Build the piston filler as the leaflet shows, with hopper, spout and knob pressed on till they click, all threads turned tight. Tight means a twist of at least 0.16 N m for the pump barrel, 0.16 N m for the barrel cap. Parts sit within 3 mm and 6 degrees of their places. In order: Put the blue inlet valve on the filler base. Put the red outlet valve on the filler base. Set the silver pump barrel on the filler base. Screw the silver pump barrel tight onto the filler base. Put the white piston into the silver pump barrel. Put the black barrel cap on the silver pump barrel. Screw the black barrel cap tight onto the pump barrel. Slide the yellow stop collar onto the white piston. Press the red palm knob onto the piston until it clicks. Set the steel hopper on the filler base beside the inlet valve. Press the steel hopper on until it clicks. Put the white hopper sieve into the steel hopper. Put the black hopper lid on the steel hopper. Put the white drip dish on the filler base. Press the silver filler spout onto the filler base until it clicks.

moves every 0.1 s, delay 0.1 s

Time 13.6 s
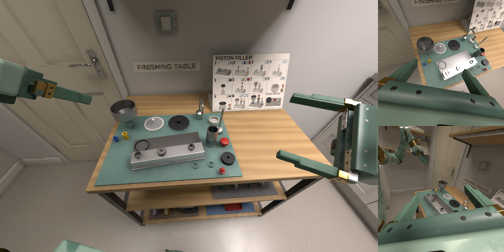C545 R543543296412507548542461582110e602601234 L429544323524573563591506459110e367552266

hold
R500497499e506494496 L500497499
R500490499e515482490 L500490499e497487494
R500483498e519470485 L500482498e496476490
R501476498501500500500e519463485 L500475498501500500500e496469489
R501472499e518460489 L500471498e496464490
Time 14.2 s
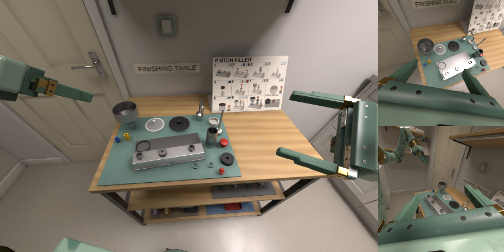C546 R544542298412507548541460582110e607599233 L429543325524573564591506459110e366551266

R500474500e514463491 L500474499e497466492
R500477500e510467491 L500477500e498471493
R500479500500501500500e508469491 L500478500e498473494
R500479500e508469492 L500478500e498473494
R501479500e508469492 L500479500e498473494
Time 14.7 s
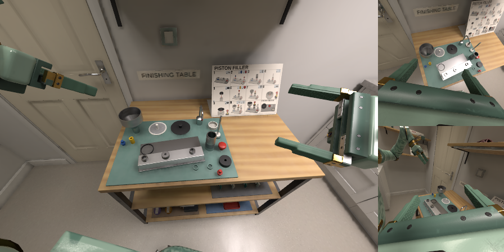C545 R544541302413507548542460582110e615592232 L430542329524573564591506458110e365546266

R501482501e508469491 L500482501e499476495
R501488501499500500500e507472488 L500488501e500483497
Re506482491 L500495501e500493499
L500499500499500500500e499500500
Le500498501
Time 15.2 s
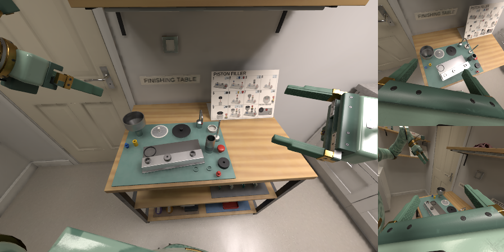C545 R545544305412507548542461582110e620586231 L431545332524573564591506458110e366544266

L500499500500500500500
L500499499
L500501500
L498510503501499499500
L495522506
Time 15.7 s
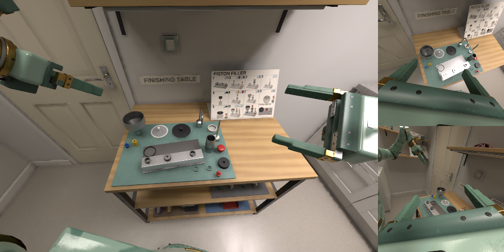C545 R545543305412507548542461582110e620586230 L430545333524573564591506459110e366544267

L492534509502499499500
L491543512502499499500
L491547513502499498500
R500500500 L490548513503498498497
L489549513503498499500
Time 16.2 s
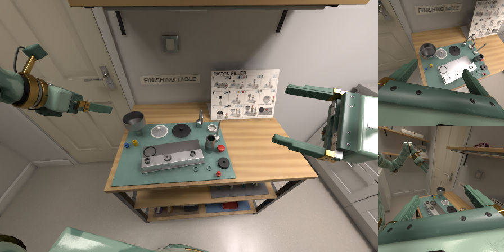C545 R545543305412507548542461582110e620586230 L426566338526570566592504460110e374574265

L489549513503498499488
L490549513503498499500e545549478
L490549513503498499485e546542479
L489549514503498499500e544533480
L489548514503498498486e539525482
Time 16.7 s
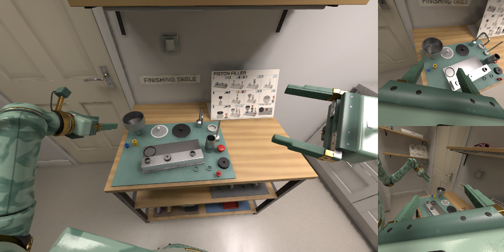C545 R545543305412507548542461582110e620586230 L421592345526566570593503462080e396602254

L490546513e530517484
L491544512502498499486e491497478
L491544513503498499500e447469474
L489547513503499498487e432453483
L489547512503499498500e447455498
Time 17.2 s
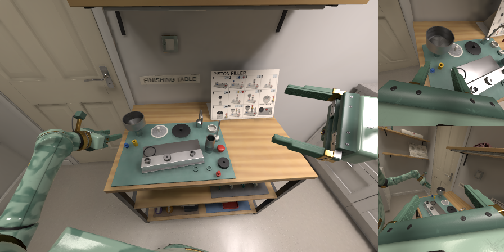C545 R545543305412507548542461582110e620586230 L416617352526563573594502465040e397604243

L490544511503499499495e465466509
L492534509503499499500e479477512
L493524506502499499500e488486511
L495512503e494493507
L498504501
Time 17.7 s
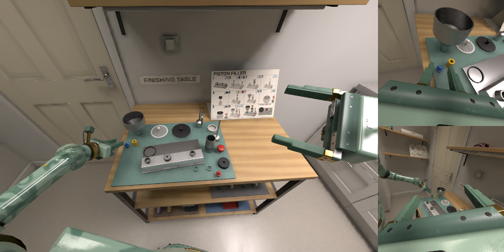C545 R545543305412507548542461582110e620586230 L412636357527559576594501466034e380588246

hold
hold
L502506504
L505513509e504502513
L507518512e504502518
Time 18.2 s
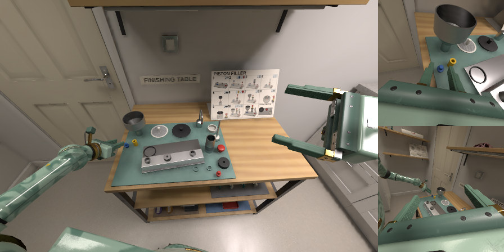C545 R545543305412507548542461582110e620586230 L413638358527559576594501466034e380588248

L507519513499501500500e505503519
L506517511e505503516
L505511508e504501512
L503505503500500501500e502500506
Le501500501
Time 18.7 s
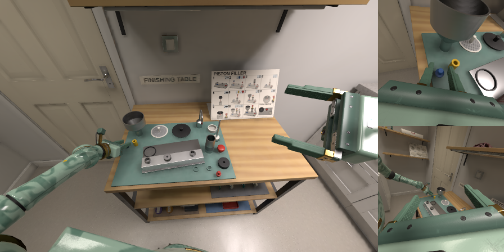C545 R545543305412507548542461582110e620586230 L416647364527560575594501465034e382589257

hold
L500500500500500500466
hold
L500500500
Le497497502
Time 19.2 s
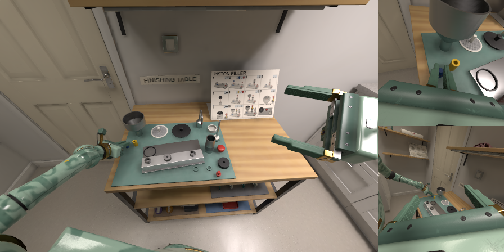C545 R545544305412507548542461582110e620586230 L416647364527560575594501465012e382589257

hold
hold
hold
L502489499
L506478498500501500500e490488500
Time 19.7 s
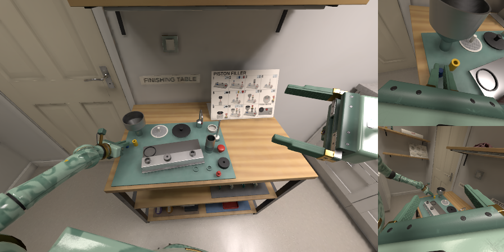C545 R545543305412507548542461582110e620586230 L416647364527560575594501465012e382588258

L517471496500502500500e488483503
L531470493500503499500e491486505
L542474490500503499500
L547480489500504500500
L550485489500504500500
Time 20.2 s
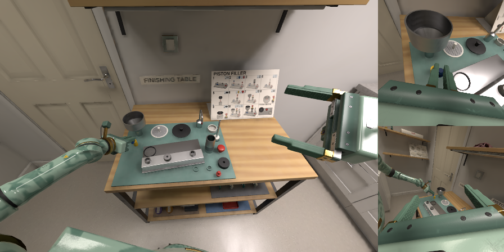C545 R545544305412507548542461582110e620586230 L431633361530560574592501462012e379584258

L551489489500504500500e521523503
L552492488500504500500e526526503
L552493488500504500500e528526505
L552495488500503499500e531524506
L552496488500503499500e533523506
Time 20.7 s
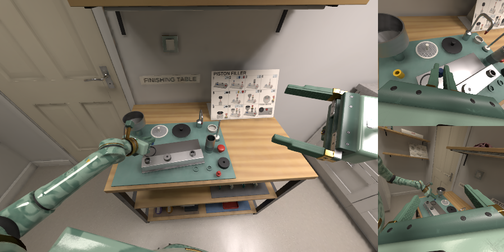C545 R545543305412507548542461582110e620586230 L458627355535560572590501456012e390596260

L552497488500504500500e536521506
L551498488500504500500e538520505
L551499488500503500500
L551501488500503499500
L549503489500503500500
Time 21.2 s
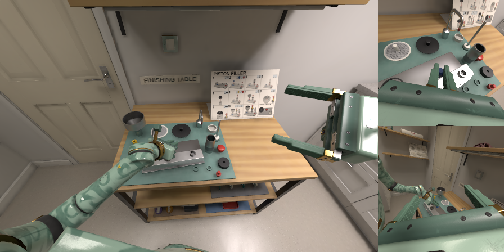C545 R545544305412507548542461582110e620586230 L486627349539560570587501451012e409608262

L545504490499503500500e536511502
L535505492499503500500e528508500
L523505494
L511503496
hold
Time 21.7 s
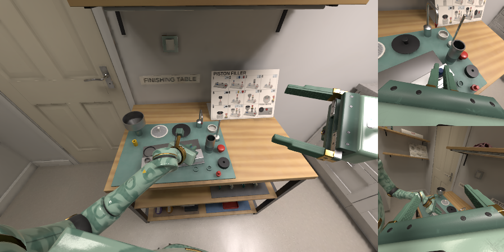C545 R545543305412507548542461582110e620586230 L504629345542561568585501447012e426613264

hold
hold
L499502501501500500500
L499504503
L499506502
L499507501
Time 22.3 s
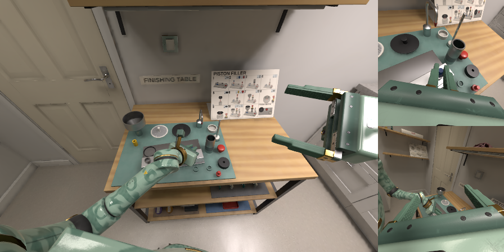C545 R545543305412507548542461582110e620586230 L504630345542560568585501447012e426613264

L499510500
L499510500
L499506500
hold
hold
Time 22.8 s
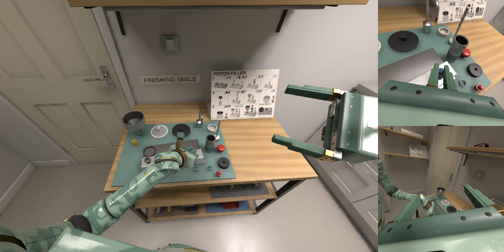C545 R545543305412507548542461582110e620586230 L504635345542560568585501447012e425613263

L500500499500500500516
hold
hold
L500500500
L499498499
L497492495
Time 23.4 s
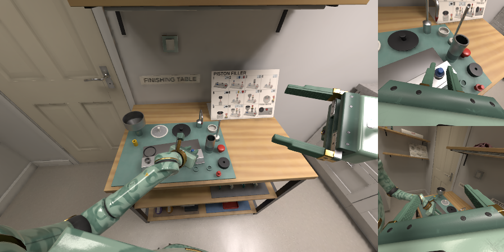C545 R545543305412507548542461582110e620586230 L504635345542560568585501447028e425613263

L494485489
L494479483500502500500
L499478478500504500500e494500491
L514492475500509501500e499501494
L529507474499513501500e503501501
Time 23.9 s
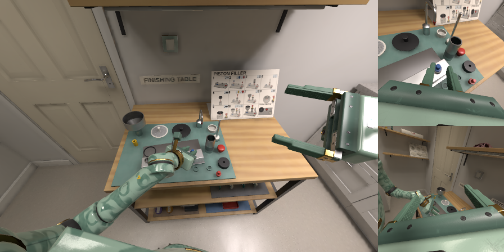C545 R545543305412507548542461582110e620586230 L502627338544560567583501444028e422613260

L537515474499516501500e505500506
L538516474499517501505e507499508
L535516475499516501500
L531514477499514500506
L524510482499511500500
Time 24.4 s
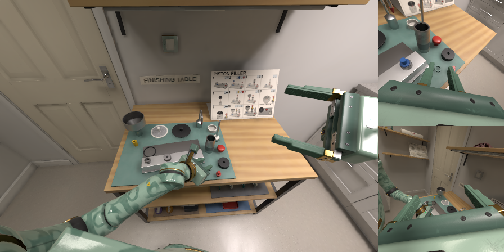C545 R545544305412507548542461582110e620586230 L520634325559562552565502424033e425613262

L516507488499508500500
L508503493
hold
hold
hold
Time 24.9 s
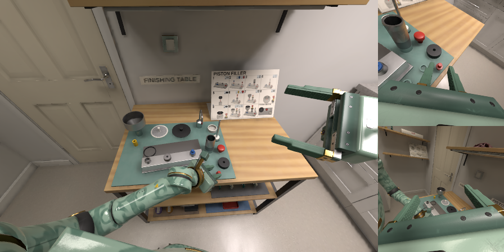C545 R545544305412507548542461582110e620586230 L527637319564563544556501417034e427612265

L504506503
L509513506
L513517508
L513518508e510497514
L511515507
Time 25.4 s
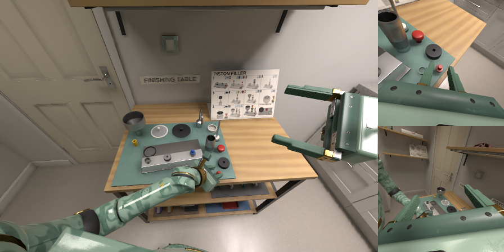C545 R545544305412507548542461582110e620586230 L531642322564563544556501417034e430612267

L507511506
L504506502
hold
hold
L499499500500500500466
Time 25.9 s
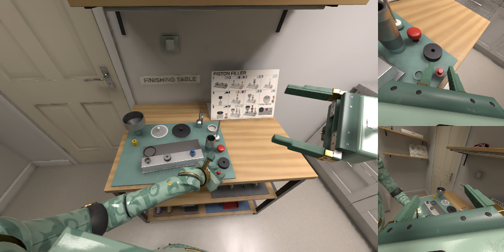C545 R545543305412507548542461582110e620586230 L534647324564562544556501417034e433612270

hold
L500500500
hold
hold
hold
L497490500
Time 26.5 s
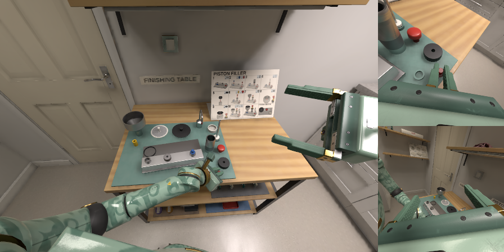C545 R545543305412507548542461582110e620586230 L534647324564562544556501417012e433611270

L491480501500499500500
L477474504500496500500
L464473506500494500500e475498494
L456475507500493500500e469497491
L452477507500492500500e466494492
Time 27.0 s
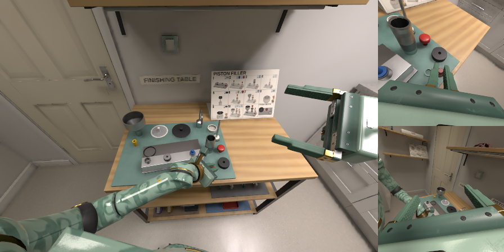C545 R545543305412507548542461582110e620586230 L525637325562563547560501420013e425611270

L450480508500492500500e463491492
L448484508500492501500e462488492
L447488508500492501500e460485491
L447490508500493500500e459482489
L447493509501493500500
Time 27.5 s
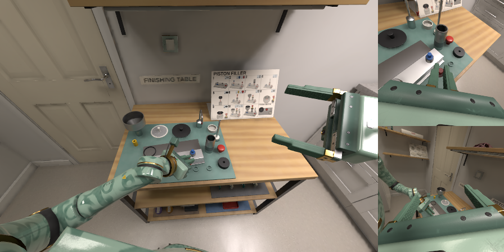C545 R545543305412507548542461582110e620586230 L498627329554563555571501429012e406605265

L446496509501492500500
L446499508500492500500
L446501508500492500500e464471485
L449503508500492500500e470472484
L453504507500493500500e475473486
